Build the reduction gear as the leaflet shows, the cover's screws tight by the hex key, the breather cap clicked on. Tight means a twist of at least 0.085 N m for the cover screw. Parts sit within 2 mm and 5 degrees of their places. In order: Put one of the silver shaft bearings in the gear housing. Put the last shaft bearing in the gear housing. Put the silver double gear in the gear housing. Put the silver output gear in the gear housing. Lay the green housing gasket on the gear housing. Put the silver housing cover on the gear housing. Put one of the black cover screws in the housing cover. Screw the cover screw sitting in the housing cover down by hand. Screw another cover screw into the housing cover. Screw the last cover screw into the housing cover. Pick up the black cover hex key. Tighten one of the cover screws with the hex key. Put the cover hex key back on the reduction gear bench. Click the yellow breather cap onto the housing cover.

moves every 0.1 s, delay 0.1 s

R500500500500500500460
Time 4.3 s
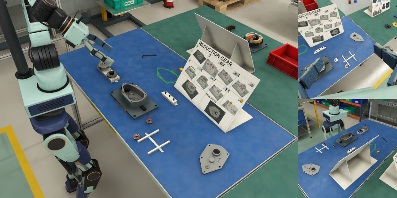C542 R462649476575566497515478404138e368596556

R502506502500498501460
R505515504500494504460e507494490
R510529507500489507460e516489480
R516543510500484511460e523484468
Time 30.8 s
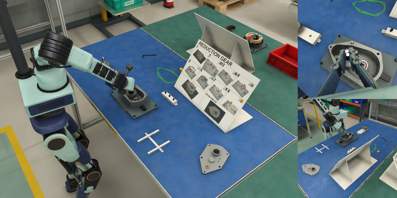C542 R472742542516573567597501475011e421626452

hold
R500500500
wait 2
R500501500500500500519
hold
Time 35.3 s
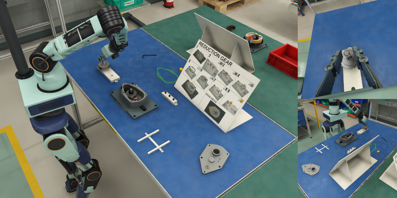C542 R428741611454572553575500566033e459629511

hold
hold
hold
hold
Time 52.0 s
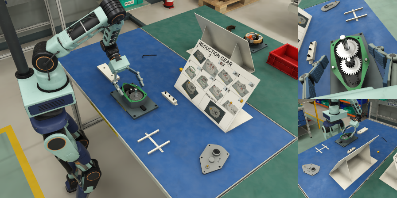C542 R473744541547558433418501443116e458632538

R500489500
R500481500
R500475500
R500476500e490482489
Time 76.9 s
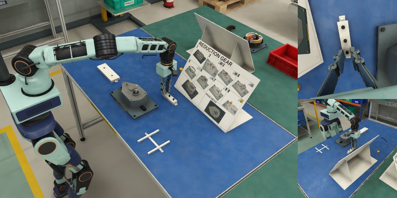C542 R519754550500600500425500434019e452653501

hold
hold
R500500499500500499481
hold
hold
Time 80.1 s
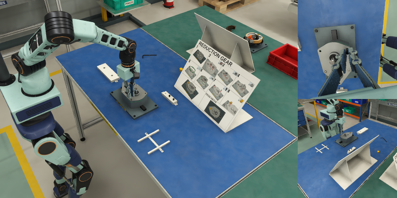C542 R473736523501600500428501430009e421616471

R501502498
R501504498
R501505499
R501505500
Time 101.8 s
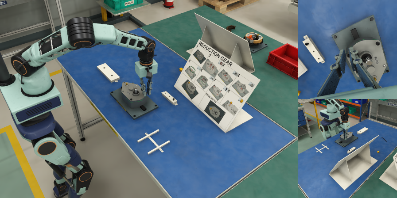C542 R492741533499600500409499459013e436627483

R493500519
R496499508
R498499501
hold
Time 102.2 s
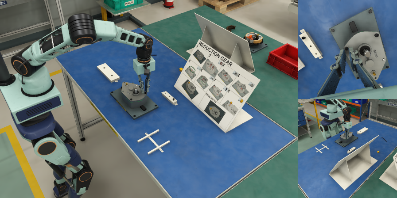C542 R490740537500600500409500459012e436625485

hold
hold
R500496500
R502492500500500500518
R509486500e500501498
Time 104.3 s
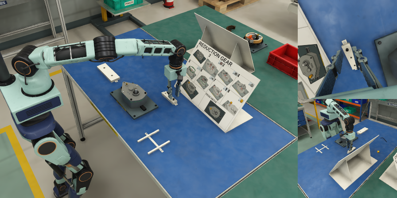C542 R529749536500600500410500455026e452655499

R501510500
R500509500499500499500
R500506500
hold
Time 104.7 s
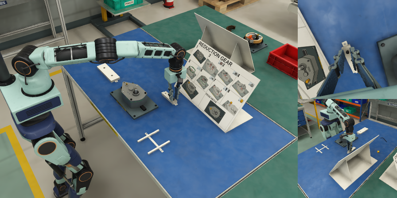C542 R529753536501600500410501455019e453656499

hold
R500500500500500500481
hold
hold
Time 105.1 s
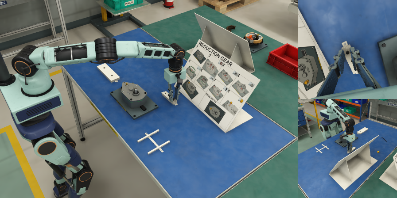C542 R529754536501600499410501456010e453656499

hold
hold
hold
hold
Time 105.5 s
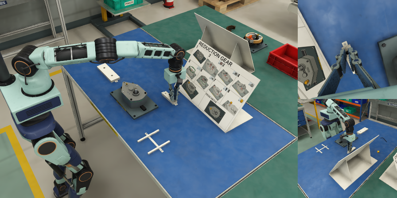C542 R529754536501600500410501455009e453656499

hold
R500497500
R499493500e499498496
R495486501
R488481503
R476476508500498501500
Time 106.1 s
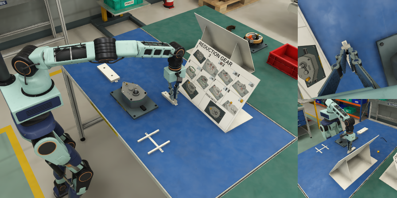C542 R527749536501600499410501456009e451652497

R464474512500497501500
R454474515500497501500
R449477516500497501500e479462487
R447479517500497501500
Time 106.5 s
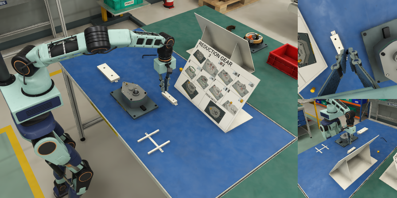C542 R511738542502600499412501452009e443634491

R446480517500497501500
R444482518500497501500
R443487518500497501500
R444494518500497502500e481477501
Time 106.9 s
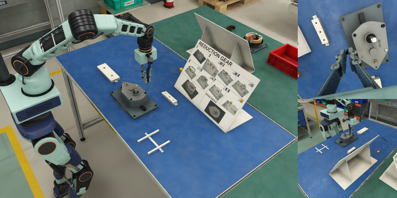C542 R487730549503600499415502448009e432618491

R447501517500497502500e486484502
R456509515501497501500
R467514512501498501500
R480514507500499501500
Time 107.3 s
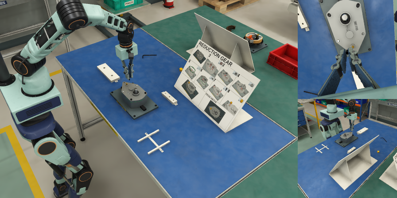C542 R464733557502600500417502444009e428613493

R492511503500499501500
R497506501
hold
hold
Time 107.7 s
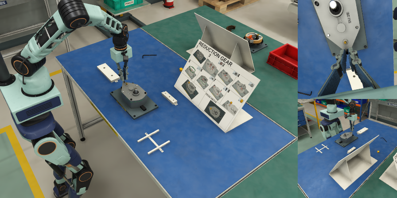C542 R462736558501600500418501443009e429614494

hold
hold
R500501501
R500502501
R500504500500501500500
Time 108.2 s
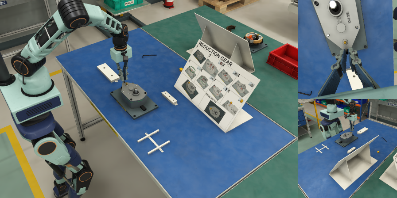C542 R462736558501600500418501443009e429614494

R500505500
R500505500
R500505501
R500505501
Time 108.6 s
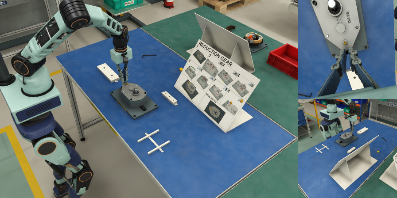C542 R462738558501600500417501444009e430615495

R500505500
R500504499
R501498501
hold
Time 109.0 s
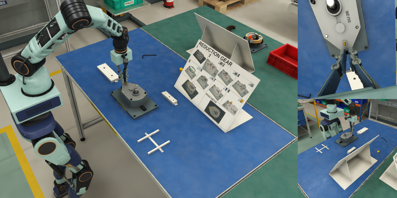C542 R462739558501600500417501444008e430615495

hold
hold
hold
hold
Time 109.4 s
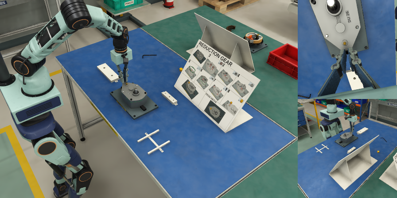C542 R462739558501600500417501444008e430615495

R500500499500500500510
R500500499500500500503
hold
hold
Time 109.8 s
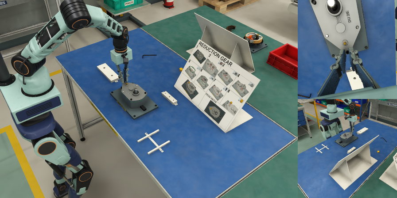C542 R462739558501600500417501444012e430615495

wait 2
R495503503500500501500
R492505504
R499504496500500501500
R506502487
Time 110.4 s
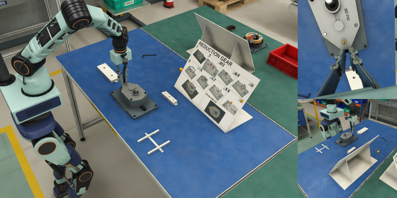C542 R461740558501600500417500444012e431615496

R510501490
R509501499
R500500512
R492500519
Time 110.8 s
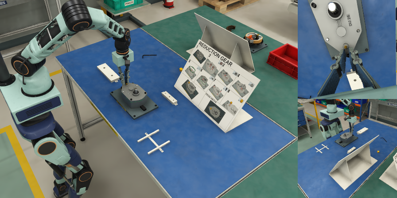C542 R463740557499600499417499444013e432617495

R489500514
R491499503
R500499489
R509500481
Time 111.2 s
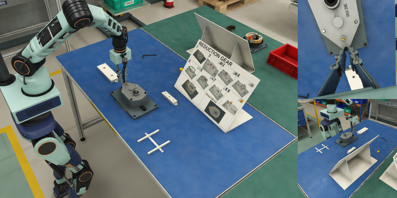C542 R460740560500600500417500444013e431615497

R513500485e503505489
R510499498
R500499512
R492500519
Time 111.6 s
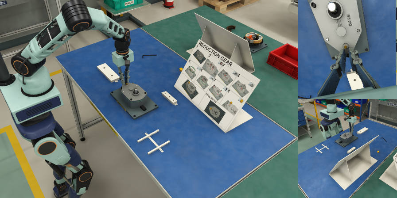C542 R464740556499600500417499444013e432617495

R489500515
R491500502
R500500488
R509499481
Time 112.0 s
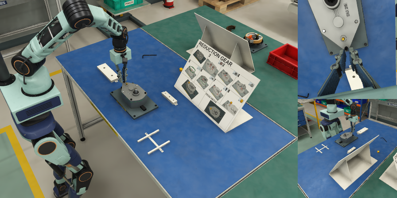C542 R460740560500600500417500444013e431615496

R512500486
R510500498
R500500512
R492500519e503502512
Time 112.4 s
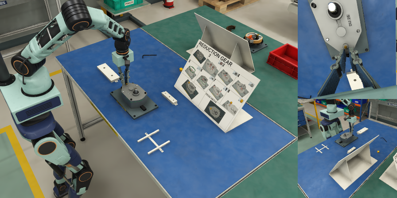C542 R464740556499600499417499444013e432616496

R489500514e500499507
R490500503e496496500
R500500489
R509500481
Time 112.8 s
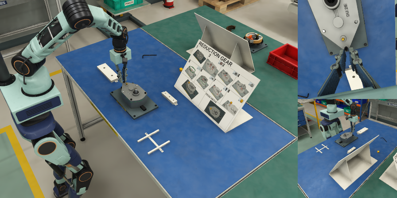C542 R460740560500600501418500443013e431616496

R513500485
R510500498
R500500512
R492500519
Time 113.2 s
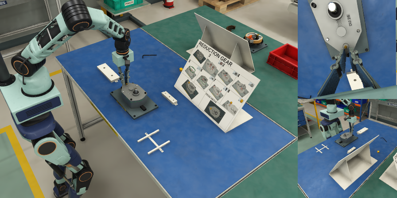C542 R463740557499600499417499444013e432617495

R488501515
R491501502
R500500489
R509500481
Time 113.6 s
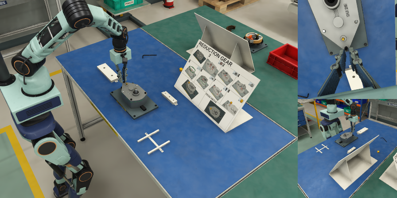C542 R460740560500600500417500444013e431615497

R513500485
R510501498e506508497
R500501513
R491501519
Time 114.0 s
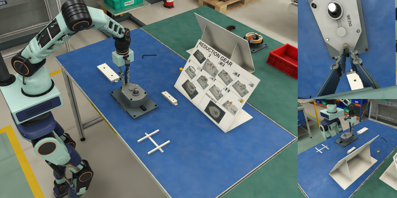C542 R464740556499600499417499444013e432617495

R488501514
R491500503
R500500488
R509500481
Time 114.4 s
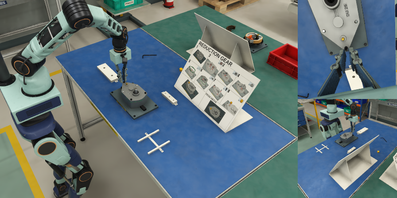C542 R460740560500600500417500444012e431615496

R513501486
R510501498
R500500512
R492500519
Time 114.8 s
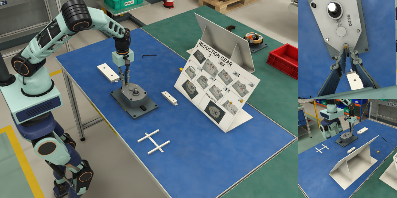C542 R463740556499600499417499444013e432617496

R488500514
R490500503e497497499
R500500489
R510500481
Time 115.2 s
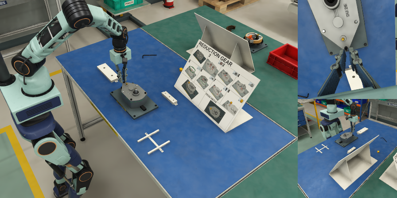C542 R460740560500600500417500444012e431616496

R513500486
R509501499
R500501512
R492500519
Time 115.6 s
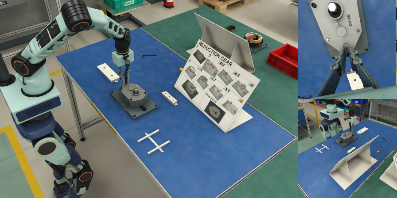C542 R463740556499600500417499444013e432617495

R488499514
R490500504
R500500488
R510500481
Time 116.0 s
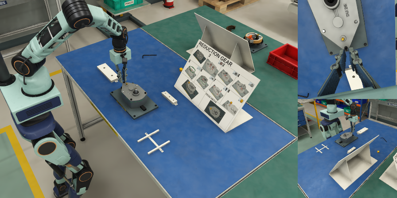C542 R460740560500600500417500444012e431615497

R514500484
R509500499e507507498
R500501513e507505507
R491501520e503501513
